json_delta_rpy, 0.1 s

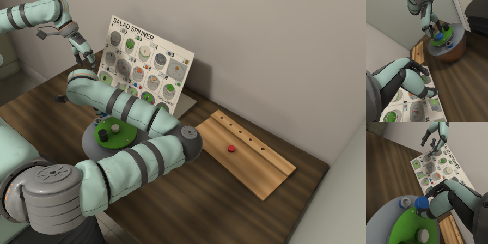R 374 27 197, 1 0 -100, 86 51 0, 19, tips 13 18 104, 13 61 105, 5 37 53. L 465 206 225, 0 0 -100, -17 99 0, 24, tips 13 -14 104, 13 -64 105, 6 -36 62. Base. Camera -8 -572 878, 54 40 -74, 62 -78 3

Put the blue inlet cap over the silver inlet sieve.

{"right": {"position": {"x": -3.6, "y": 6.7, "z": -8.2}, "grip": 0.04}, "left": {"grip": 0.30}}
